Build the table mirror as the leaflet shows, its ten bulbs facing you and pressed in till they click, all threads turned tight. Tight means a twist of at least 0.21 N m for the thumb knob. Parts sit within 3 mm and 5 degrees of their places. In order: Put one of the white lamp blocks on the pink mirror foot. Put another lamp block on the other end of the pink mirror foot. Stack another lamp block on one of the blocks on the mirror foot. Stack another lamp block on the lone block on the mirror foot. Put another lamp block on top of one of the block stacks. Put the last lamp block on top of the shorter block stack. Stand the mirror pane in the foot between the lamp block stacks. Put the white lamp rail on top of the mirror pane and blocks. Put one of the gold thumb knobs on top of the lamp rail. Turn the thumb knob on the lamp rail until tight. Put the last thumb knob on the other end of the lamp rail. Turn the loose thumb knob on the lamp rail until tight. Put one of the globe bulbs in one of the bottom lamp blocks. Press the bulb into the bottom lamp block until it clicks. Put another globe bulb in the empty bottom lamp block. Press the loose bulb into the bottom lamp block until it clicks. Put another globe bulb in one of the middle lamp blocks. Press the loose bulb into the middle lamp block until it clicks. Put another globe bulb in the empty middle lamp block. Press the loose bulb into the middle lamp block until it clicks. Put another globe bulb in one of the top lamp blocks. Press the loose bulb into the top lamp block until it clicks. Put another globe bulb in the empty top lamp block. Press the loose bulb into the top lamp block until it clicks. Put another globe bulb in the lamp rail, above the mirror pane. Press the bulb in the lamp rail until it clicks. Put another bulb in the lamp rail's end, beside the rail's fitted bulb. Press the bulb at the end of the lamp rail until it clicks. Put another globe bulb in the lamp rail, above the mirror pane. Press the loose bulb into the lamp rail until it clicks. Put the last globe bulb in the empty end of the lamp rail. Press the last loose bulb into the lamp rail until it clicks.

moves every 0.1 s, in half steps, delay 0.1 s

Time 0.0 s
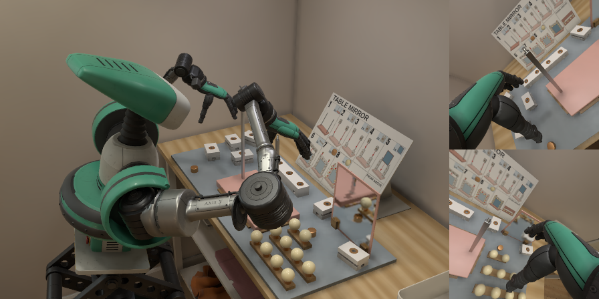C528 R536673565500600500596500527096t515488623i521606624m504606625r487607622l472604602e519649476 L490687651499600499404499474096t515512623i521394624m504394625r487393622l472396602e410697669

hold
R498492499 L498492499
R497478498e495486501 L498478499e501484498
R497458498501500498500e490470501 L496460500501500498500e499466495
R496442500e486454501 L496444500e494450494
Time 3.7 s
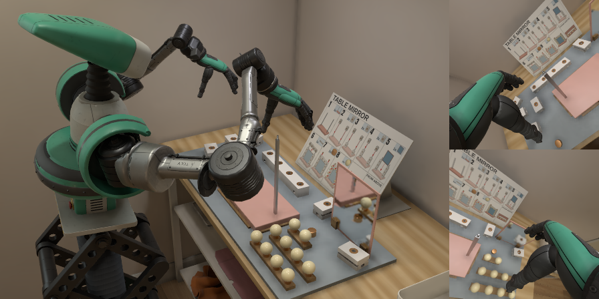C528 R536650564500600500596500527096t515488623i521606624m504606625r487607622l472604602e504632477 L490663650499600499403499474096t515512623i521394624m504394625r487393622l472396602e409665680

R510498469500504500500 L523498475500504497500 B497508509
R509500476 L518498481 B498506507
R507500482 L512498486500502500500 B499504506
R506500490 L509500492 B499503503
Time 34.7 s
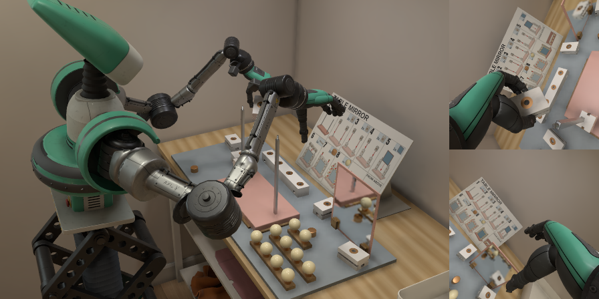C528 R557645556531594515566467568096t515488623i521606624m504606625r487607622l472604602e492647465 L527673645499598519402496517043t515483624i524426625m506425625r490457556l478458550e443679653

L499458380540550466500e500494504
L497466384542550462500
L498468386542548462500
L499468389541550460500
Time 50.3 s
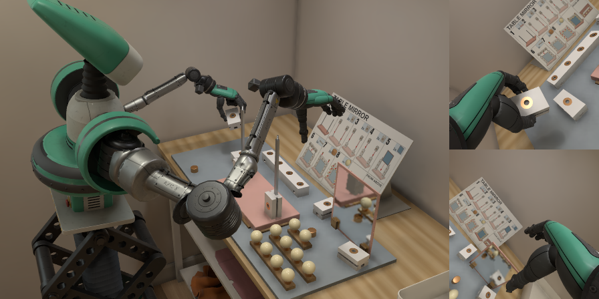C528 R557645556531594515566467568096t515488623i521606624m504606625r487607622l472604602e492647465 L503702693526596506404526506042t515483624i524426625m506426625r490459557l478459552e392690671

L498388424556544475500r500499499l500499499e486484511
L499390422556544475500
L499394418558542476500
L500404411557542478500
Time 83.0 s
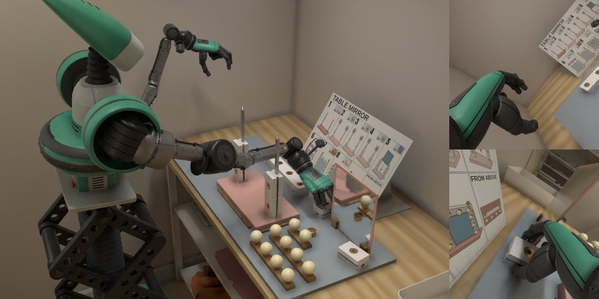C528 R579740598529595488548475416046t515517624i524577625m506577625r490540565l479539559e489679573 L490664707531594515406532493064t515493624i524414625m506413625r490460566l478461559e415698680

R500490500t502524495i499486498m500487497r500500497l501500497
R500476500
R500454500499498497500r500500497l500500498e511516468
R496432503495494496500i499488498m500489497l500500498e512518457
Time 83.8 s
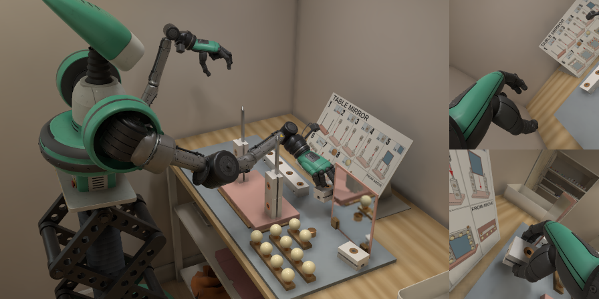C528 R577717600537591481556462426044t515517624i524576625m507576625r490541558l479539553e492685559 L490664707531594515406532493064t515493624i524414625m506413625r490460566l478461559e415698680

R473370516462458482500
R473370516462460482500
R473370514463460480500t502525494r500501499l500501499
R473370514463460480500
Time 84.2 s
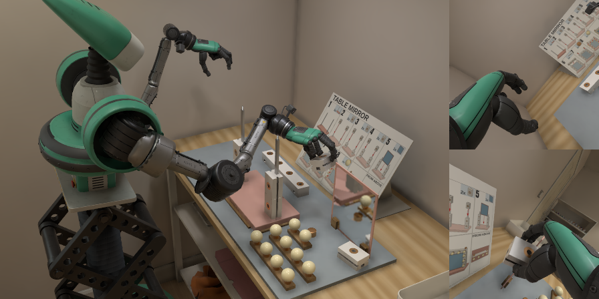C528 R572691602555579472566439457044t514517624i524576625m507576625r490541557l479540552e495684548 L490664707531594515406532493064t515493624i524414625m506413625r490460566l478461559e415698680

R473370514463458480500
R473372514463458480500e527460449
R472372513463458480500e528454447
R472372513463458480500e525450448
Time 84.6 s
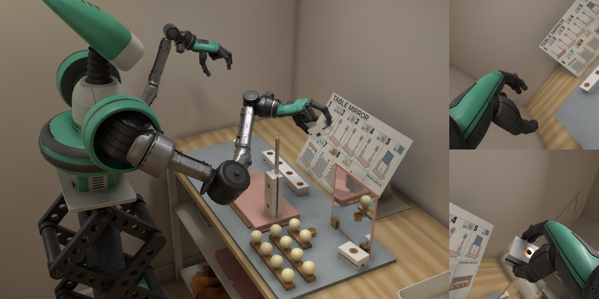C528 R567665605573563472564423494044t514517624i524576625m507576625r490542556l478541551e500677538 L490664707531594515406532493064t515493624i524414625m506413625r490460566l478461559e415698680

R464382516459456480500e518452444
R454398522456450477500e512454437
R442424528454448476500
R434452531454446476500
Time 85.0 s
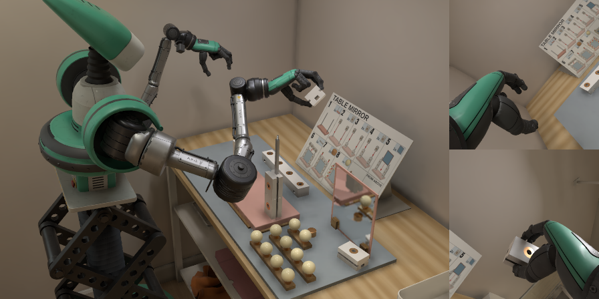C528 R561644609587546480550419530044t514517624i524576625m507576625r490542556l478541551e503670529 L490664707531594515406532493064t515493624i524414625m506413625r490460566l478461559e415697680

R425478535452446475500
R419500539451446477500
R415518544451446477500
R414532545453444478500e486470447
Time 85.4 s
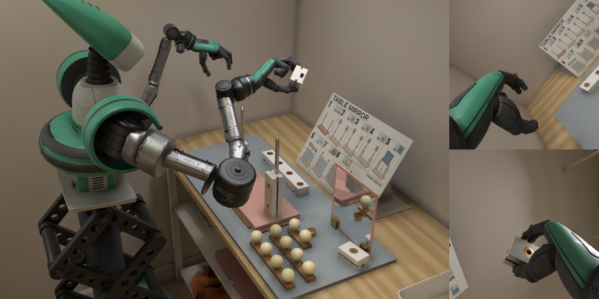C528 R547637616596526502518430569044t514517624i524576625m507576625r490542556l478541551e502664516 L490664707531594515406532493064t515493624i524414625m506413625r490460566l478461559e415698680

R411538546453444478500
R411540546453446478500
R411542546451446477500
R413540547451446477500
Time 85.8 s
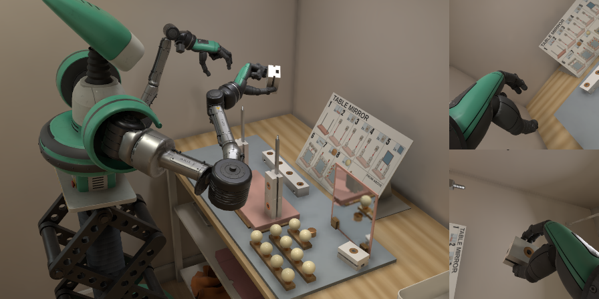C528 R529644626594515531479457588044t515517624i524576625m507576625r490542556l478541551e500659507 L490664707531594515406532493064t515493624i524414625m506413625r490460566l478461559e415698680

R416542546455448478500
R424548543459452480500
R444552533467462486500
R471546519481478493500e506480510
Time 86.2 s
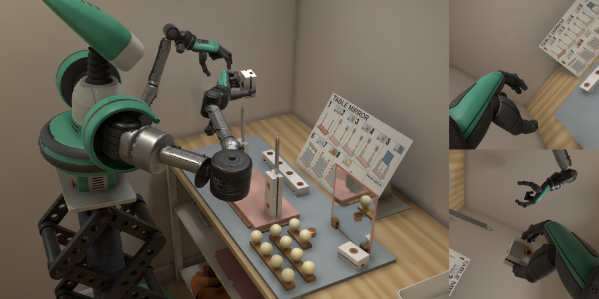C528 R511652636581515557444491582044t515517624i524576625m507576625r490542556l478541551e501651506 L490664707531594515406532493064t515493624i524414625m506413625r490460566l478461559e415698680

R490534506
hold
hold
Rt503525495i498488498m499489498r500501499l500501500
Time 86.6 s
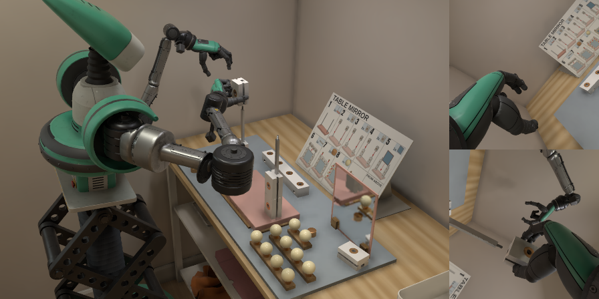C528 R507659639576517563436499577044t515517624i524576625m507576625r490542556l478541551e501650507 L490664707531594515406532493064t515493624i524414625m506413625r490460566l478461559e415698680

hold
hold
R500502500
R500504500500502500500
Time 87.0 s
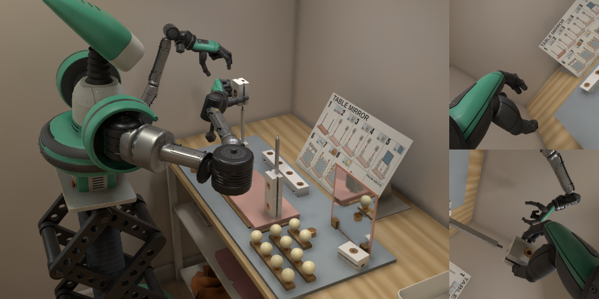C528 R507659639576517563436499577044t516517625i523576625m506575625r490543556l478542551e501650507 L490664707531594515406532493064t515493624i524414625m506413625r490460566l478461559e415698680

R499508502499502502500
R497510501499504502500
R497510501
R498510499
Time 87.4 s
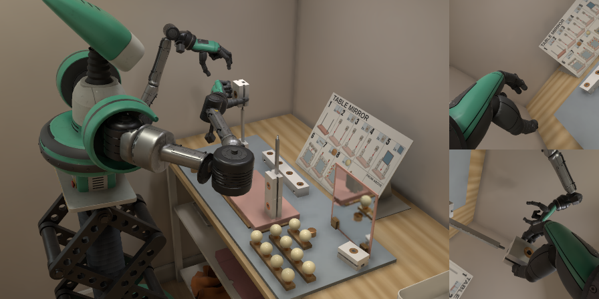C528 R507661639577518561438499578044t516517625i523576625m506575625r490543556l478542551e502651508 L490664707531594515406532493064t515493624i524414625m506413625r490460566l478461559e415698680

R500510500
R500510500t501525494
R500510500
R498510499
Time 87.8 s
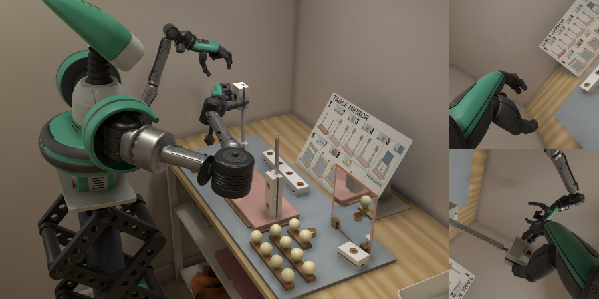C528 R507663639577518561438499578044t516517625i523576625m506575625r490543556l478542551e502653508 L490664707531594515406532493064t515493624i524414625m506413625r490460566l478461559e415698680

R498512499
R498510499
R500510500
R500510500t500525494m500489497
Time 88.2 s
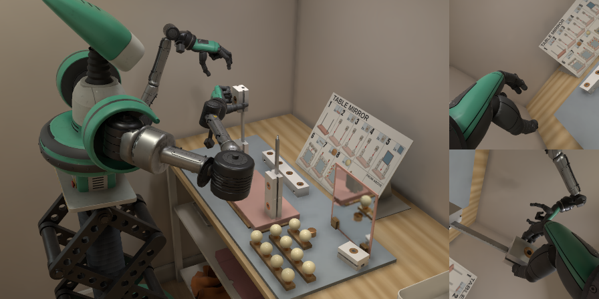C528 R507666639577518561438499578044t516517625i523576625m506576625r490543556l478542551e501654508 L490664707531594515406532493064t515493624i524414625m506413625r490460566l478461559e415698680

R500512500
R500510500
R500508500
R500506500
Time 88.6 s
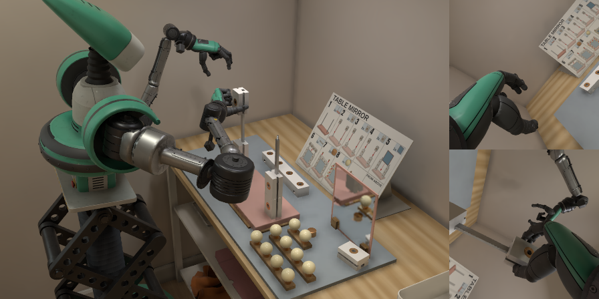C528 R507668639577518561438499578044t514517625i523576625m506576625r490543556l478542551e501656508 L490664707531594515406532493064t515493624i524414625m506413625r490460566l478461559e415698680

hold
hold
hold
R498516499
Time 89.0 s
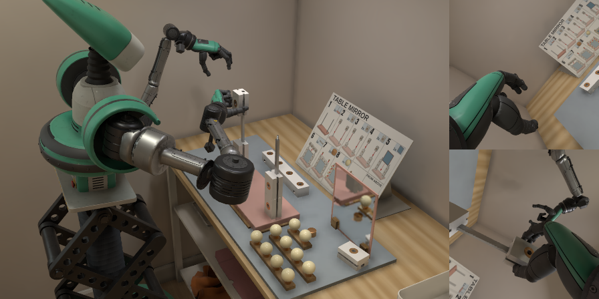C528 R507669639577518561438499578044t514517625i523576625m506576625r490543556l478542551e501656508 L490664707531594515406532493064t515493624i524414625m506413625r490460566l478461559e415698680

R498534499
R500554500
R500562500
R500570500
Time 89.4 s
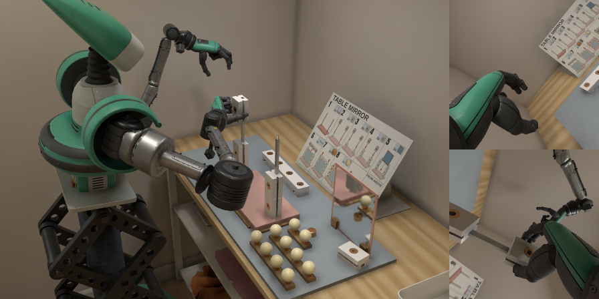C528 R507678639577518561438499578044t514517624i523576625m506576625r490543556l478542551e499663508 L490664707531594515406532493064t515493624i524414625m506413625r490460566l478461559e415698680

R499570502
R497566501e486538502
R497558501
R497542501
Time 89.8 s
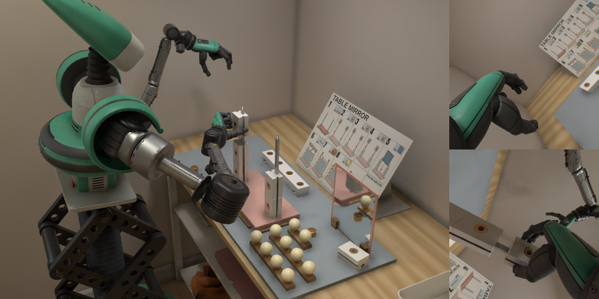C528 R507691639577518561438499579044t514517624i523576625m506575625r490543556l478542551e496671508 L490664707531594515406532493064t515493624i524414625m506413625r490460566l478461559e415698680

R500528500
R500516500
R500510500
R500506500
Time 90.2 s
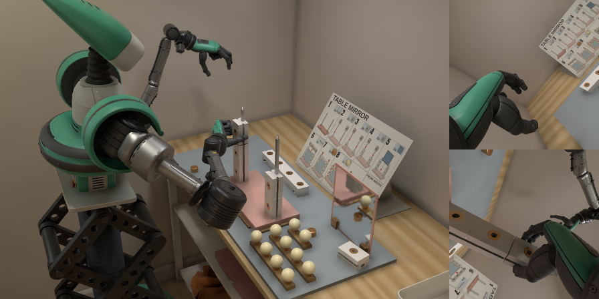C528 R507695639577518561438499579044t514517624i523576625m506575625r490543556l478542551e495674508 L490664707531594515406532493064t515493624i524414625m506413625r490460566l478461559e415698680

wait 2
Rt501519497i499491499m500492498
Rt500506499i500497499m500497499
Rt500499500i500501500m500501500
Rt500499500i500501500m500501500
R500500500t500499500i500502500m500502500
Rt501499500i500502500m500502500
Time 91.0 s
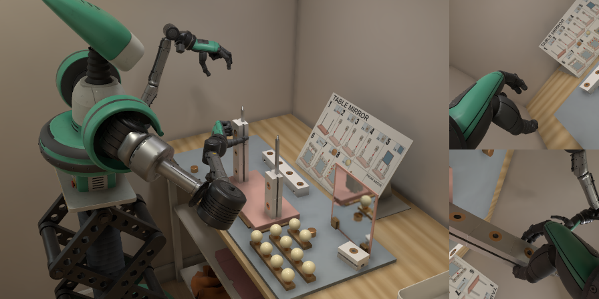C528 R507696639577518561438499579049t513514625i523578625m506578625r490543556l478542551e495674508 L490664707531594515406532493064t515493624i524414625m506413625r490460566l478461559e415698680

Rt501495500i500505500m500505500r500499501l500499501
Rt501492500i500508500m500508500r500499502l500500503
Rt501494500m500507500r500498506l500499503
Ri501504500r500499504l501498506
R496498498l501499503
